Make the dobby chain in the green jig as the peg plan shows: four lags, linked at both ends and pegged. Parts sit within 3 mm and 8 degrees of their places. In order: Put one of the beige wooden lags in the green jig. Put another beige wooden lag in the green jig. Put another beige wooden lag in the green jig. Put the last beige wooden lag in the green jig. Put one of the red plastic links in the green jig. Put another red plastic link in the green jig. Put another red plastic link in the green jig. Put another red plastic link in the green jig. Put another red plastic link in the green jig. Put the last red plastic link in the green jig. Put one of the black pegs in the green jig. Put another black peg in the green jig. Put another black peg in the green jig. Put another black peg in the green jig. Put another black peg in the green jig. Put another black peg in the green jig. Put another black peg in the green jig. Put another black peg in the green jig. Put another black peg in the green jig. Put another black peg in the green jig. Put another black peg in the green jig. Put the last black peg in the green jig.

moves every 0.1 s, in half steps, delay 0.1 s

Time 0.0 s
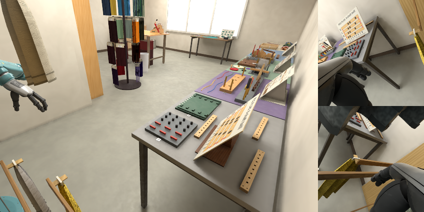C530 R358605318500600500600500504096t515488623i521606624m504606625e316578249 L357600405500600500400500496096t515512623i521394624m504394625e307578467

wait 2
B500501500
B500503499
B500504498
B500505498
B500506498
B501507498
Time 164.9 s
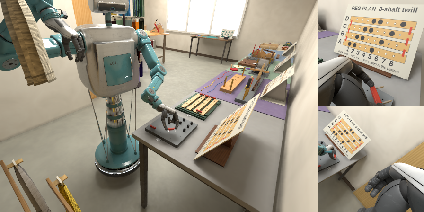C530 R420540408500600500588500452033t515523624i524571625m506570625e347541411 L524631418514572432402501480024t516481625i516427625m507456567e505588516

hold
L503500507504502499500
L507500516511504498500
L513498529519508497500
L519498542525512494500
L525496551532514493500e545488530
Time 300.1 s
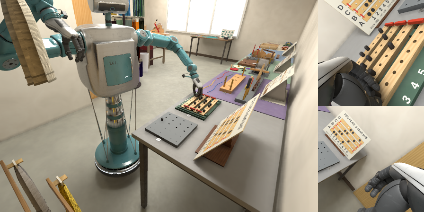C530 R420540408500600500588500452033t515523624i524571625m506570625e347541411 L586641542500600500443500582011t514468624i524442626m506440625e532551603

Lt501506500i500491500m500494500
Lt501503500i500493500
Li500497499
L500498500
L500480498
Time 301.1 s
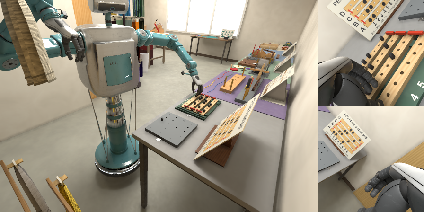C530 R420540408500600500588500452033t515523624i524571625m506570625e347541411 L582634538500600500443500582024t515473624i524434625m507433625e531548605

L433502421
L430502416
L430502416
L430502414
L430502416
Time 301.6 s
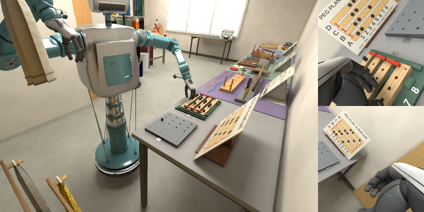C530 R420540408500600500588500452033t515523624i524571625m506570625e347541411 L562635514500600500444500583024t515473624i524434625m507433625e533556598

L430502416
L430502416e512544443
L430502416
L430502416500500500500
L430502416
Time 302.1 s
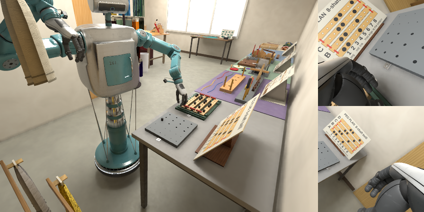C530 R420540408500600500588500452033t515523624i524571625m506570625e347541411 L545635494500600499443500582024t515473624i524434625m507433625e536566586

L430502416
L430502416
L428502416e486540408
L430502416
L434502423
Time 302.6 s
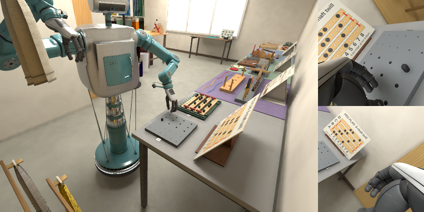C530 R420540408500600500588500452033t515523624i524571625m506570625e347541411 L524636469500600500443500582024t515473624i524434625m507433625e532581559

L441502433
L458500450500500500500
L473500469
L486500485
hold
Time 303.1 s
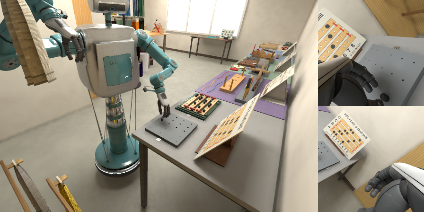C530 R420540408500600500588500452033t515523624i524571625m506570625e347541411 L514636458500600500443500582024t515473624i524434625m507433625e527585547

L500500500
hold
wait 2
L500514500
L500528500
L500536500e494506497
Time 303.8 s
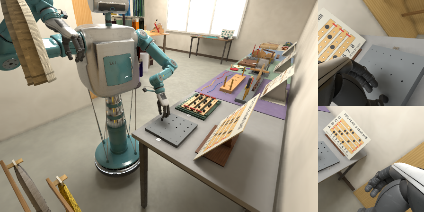C530 R420540408500600500588500452033t515523624i524571625m506570625e347541411 L514638457500600500443500582024t515473624i524434625m507433625e526586547

L500532500
L500518498
hold
L500500500
Lt500498500i500501500m500502500
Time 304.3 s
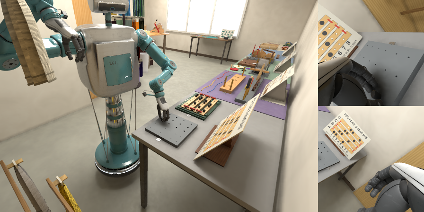C530 R420540408500600500588500452033t515523624i524571625m506570625e347541411 L513643457500600500443500582024t515473624i524434625m507433625e526587546

Lt500495500i500503500m500504500
hold
Lt500496500i500503500m500504500
Lt500496500i500503500m500504500
Li500503500m500504500
Lt500496500i500504500m500504500
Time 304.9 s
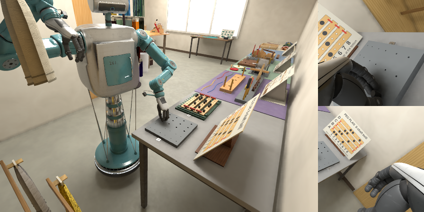C530 R420540408500600500588500452033t515523624i524571625m506570625e347541411 L513643457500600500443500582014t515467624i524437625m506439625e526587546

Lt500498500i500504500m500504500
Lt500501500i500504500m500499500
Li500504501m500499500
Li500504500
Lt500495499i499500499m500503499
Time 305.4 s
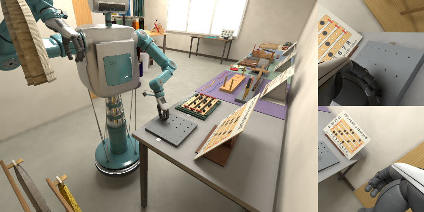C530 R420540408500600500588500452033t515523624i524571625m506570625e347541411 L513643457500600500443500582010t515467625i524442626m507440625e526587546

Lt501491498i499501499m500504499
Lt501492498i499500499
L500496500i500502499
L500478500t501493498i499503499m499504498
L502456500i499504499
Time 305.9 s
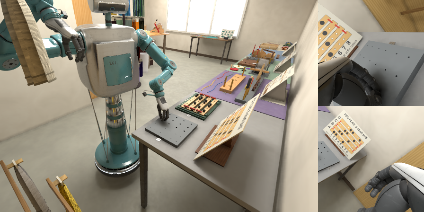C530 R420540408500600500588500452033t515523624i524571625m506570625e347541411 L513643457500600500443500582008t515465624i524442625m507441626e526586546

L503442505m500505498
L508442512502500500500t500493498
L526462527
L541486546
L557500567e527474576
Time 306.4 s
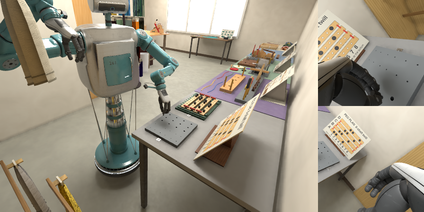C530 R420540408500600500588500452033t515523624i524571625m506570625e347541411 L516631460500600500443500582007t515465624i523442625m507442625e530582549

L569502581e528464592
L574500586e523458600
L574500586e515456596
L576500587e508452593
L576500587e503450588
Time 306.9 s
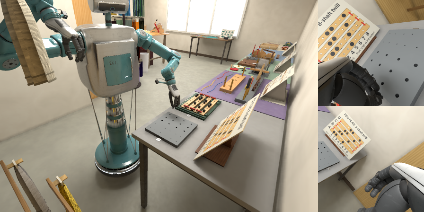C530 R420540408500600500588500452033t515523624i524571625m506570625e347541411 L536631483500600500443500582007t515465624i523442625m507442625e536571577

L576500587e498448581
L574502586t500491497m499505498e493448574
L574500586t500490497i500505498e490448565
L574500586t500489497m499506498e487450559
L574500586i499505498e485456550
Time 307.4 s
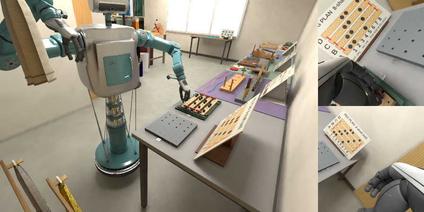C530 R420540408500600500588500452033t515523624i524571625m506570625e347541411 L554631504500600500443500582007t515464624i524443625m506442625e535559593

L571500582t501490497e487460538
L557500567m500506497
L542502548
L524514527
L510522512t500493498i500503499m500504498
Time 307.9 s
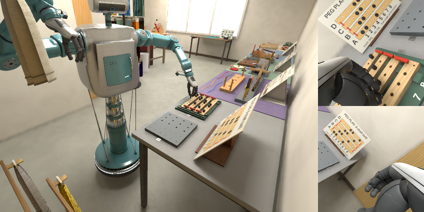C530 R420540408500600500588500452033t515523624i524571625m506570625e347541411 L571631524500600500443500582006t515464624i524443625m506442625e532550603

L502516502
L500506500
hold
hold
hold
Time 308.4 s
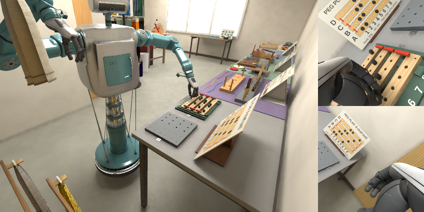C530 R420540408500600500588500452033t515523624i524571625m506570625e347541411 L572634525500600500443499582007t515464624i524443625m506442625e532551602

L498502500498500498500
L498504500499500496500
L498508502
L500512500
L500512500
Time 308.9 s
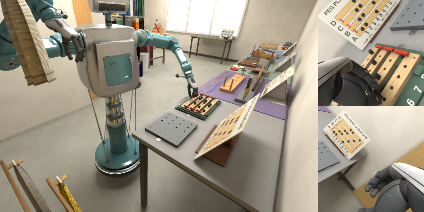C530 R420540408500600500588500452033t515523624i524571625m506570625e347541411 L571636524502600500443501582007t515464624i524443625m506442625e532552602

L500512500
L500512500
L500512500
L500512500
L500512500
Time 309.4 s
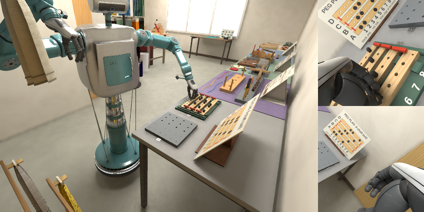C530 R420540408500600500588500452033t515523624i524571625m506570625e347541411 L572638524502600500443501582007t515464624i524443625m506442625e532553601

L500512500
L500512500
L500510500
L500506500
hold
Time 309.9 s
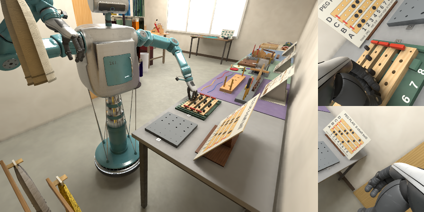C530 R420540408500600500588500452033t515523624i524571625m506570625e347541411 L571641524502600500443501582007t515464624i524443625m506442625e532555601

Lt501492498i499503499m500505498
Lt501491497i498504499m500506498
Lt501492498i499503499m500505498
Lt500497499i500501499m500502499
Lt500501500i501500500m500499500
Lt500501500i500499500
Lt500502500i500498500m500498500
Lt500502500i500497500m500497500
L500502500t500505500i500494500m500494500
Lt500505500i500494500
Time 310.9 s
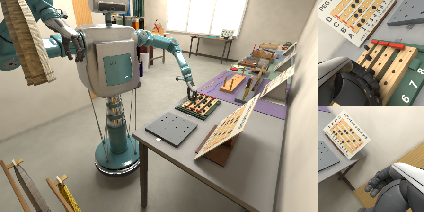C530 R420540408500600500588500452033t515523624i524571625m506570625e347541411 L571641525502600500443501582013t515467624i524440625m507439625e532555600

hold
hold
L500496500
L500476500
L500450502t500502500i499498501m500498500
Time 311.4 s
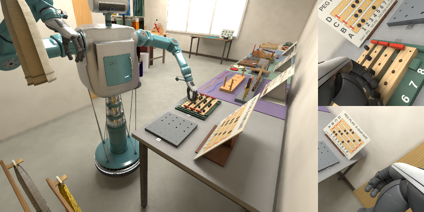C530 R420540408500600500588500452033t515523624i524571625m506570625e347541411 L571641525501600500443501582022t515472624i524435625m507434625e532555600

L492442509t500508500i499492501m500493500
L485446516t500513500i500487500m500487500
L475436524t500517500i500484500m500484500
L468422533t500518500i500483500m500483500
L465418534t500517500i500483500m500484500
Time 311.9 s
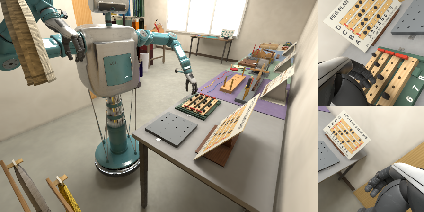C530 R420540408500600500588500452033t515523624i524571625m506570625e347541411 L567622530502600500443501582057t515489625i524417626m507417625e528542610

L466426532
L475446524
L485464516
L493484507
hold
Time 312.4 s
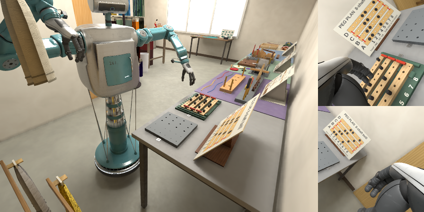C530 R420540408500600500588500452033t515523624i524571625m506570625e347541411 L561609535502600500443501582080t515501625i524406626m507406625e522532616

L500500500
hold
hold
hold
hold
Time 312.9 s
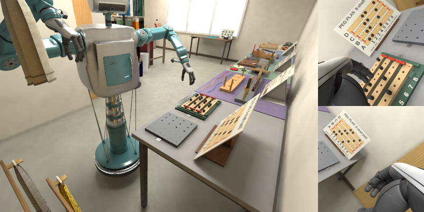C530 R420540408500600500588500452033t515523624i524571625m506570625e347541411 L561609535502600500443501582080t515501625i524406626m507406625e521531616

hold
hold
hold
hold
hold
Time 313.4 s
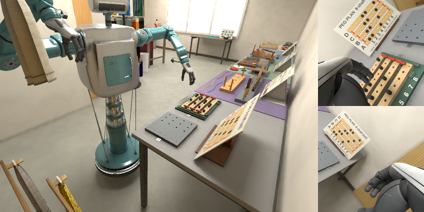C530 R420540408500600500588500452033t515523624i524571625m506570625e347541411 L561609535502600500443501582080t515501625i524406626m507406625e521531616

done
